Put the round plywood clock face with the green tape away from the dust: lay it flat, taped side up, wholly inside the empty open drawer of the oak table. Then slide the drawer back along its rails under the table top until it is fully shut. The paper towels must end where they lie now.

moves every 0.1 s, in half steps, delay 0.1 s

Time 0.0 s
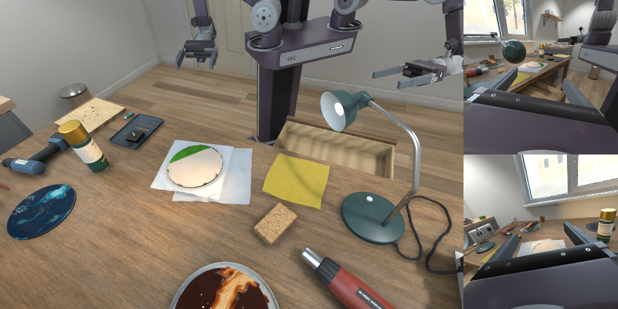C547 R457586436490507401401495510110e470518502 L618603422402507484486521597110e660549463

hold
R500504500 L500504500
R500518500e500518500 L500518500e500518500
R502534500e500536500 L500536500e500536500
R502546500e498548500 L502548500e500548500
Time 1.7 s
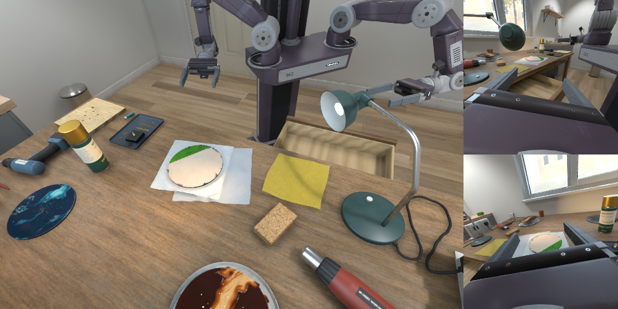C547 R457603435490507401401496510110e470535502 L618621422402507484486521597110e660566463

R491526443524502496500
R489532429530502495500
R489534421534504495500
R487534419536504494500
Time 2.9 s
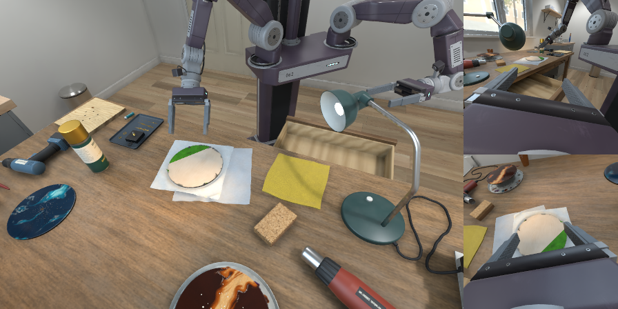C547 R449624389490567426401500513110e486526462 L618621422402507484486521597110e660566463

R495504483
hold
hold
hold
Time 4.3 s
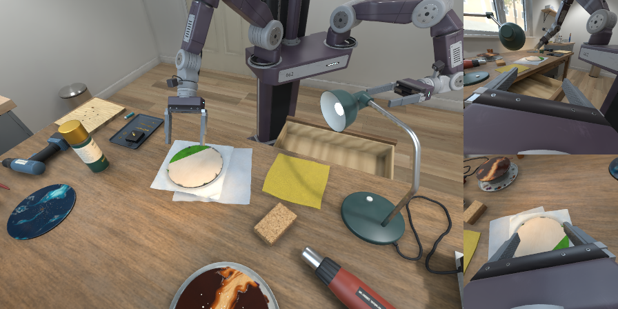C547 R447628377489572431401500516077e486531452 L618621422402507484486521597110e660566463

R478526400504508499487
R478526398502510500500
R477526396502510500500
R477524396502508500500
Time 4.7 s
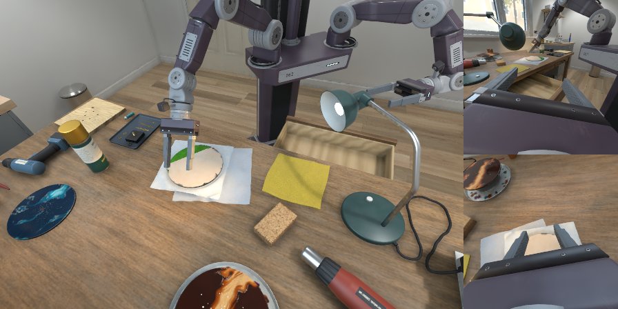C547 R443634358486574434402501521064e485541442 L618621422402507484486521597110e660566463

R478522402502508502500
R482520416500508502500
R487518443498506502500
R491518467498504502500
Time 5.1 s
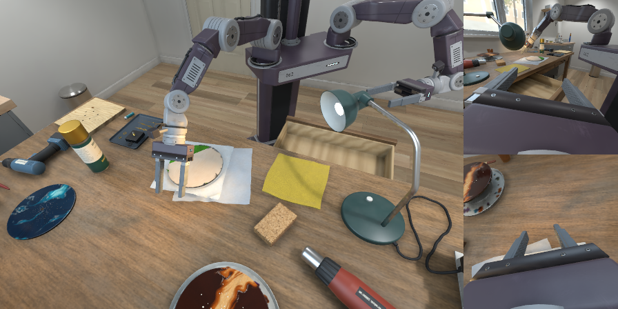C547 R439639339483576437403500526064e484560431 L618621422402507484486521597110e660566463

R495516485
R499518492498502500500
R499520496
R500520500
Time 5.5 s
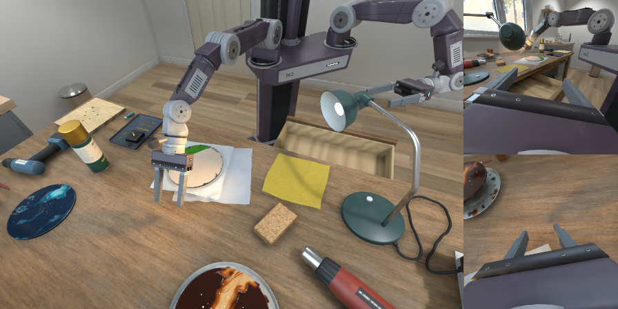C547 R438644336482576437404500528064e484569429 L618621422402507484486521597110e660566463

R502520502500500500500
R500516502
R500510502
hold
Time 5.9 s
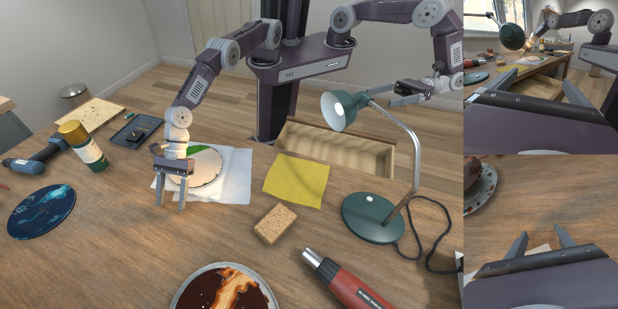C547 R438648336482576437404500528064e484573428 L618621422402507484486521597110e660566463

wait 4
R502496502
hold
hold
hold
R501504504
R501512504
